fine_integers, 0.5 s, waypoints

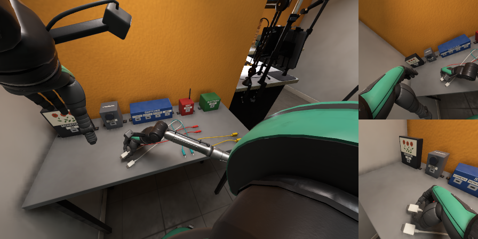R 491 -98 35, 0 53 -85, 100 -1 0, 7, tips 15 31 123, 16 62 125, 6 44 65, -10 41 57, -22 41 52. L 364 -32 362, 0 0 -100, -100 0 0, 96, tips 15 12 123, 21 -106 124, 4 -106 125, -13 -107 122, -28 -104 102. Base. Head -39 39. Camera 89 -54 548, 57 -49 -67, -63 -78 3
49126,-9767,3479,-19123,-18979,-5417,694,1538,3115,12344,1578,6244,12460,647,4373,6477,-959,4072,5737,-2152,4059,5203,36356,-3177,36163,22229,-22175,-15,9600,1509,1199,12309,2109,-10569,12422,398,-10623,12529,-1253,-10686,12156,-2815,-10442,10219,0,0,0,-6808,6885

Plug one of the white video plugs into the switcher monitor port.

49102,-9804,4808,-19114,-18971,-5403,0,1625,3396,12243,1657,5806,12339,648,4447,6474,-1059,4272,5737,-2129,4078,5130,36330,-3174,36168,22230,-22178,-9,9600,1509,1199,12309,2109,-10569,12422,398,-10623,12529,-1253,-10686,12156,-2815,-10442,10219,-3,0,0,-6808,6885
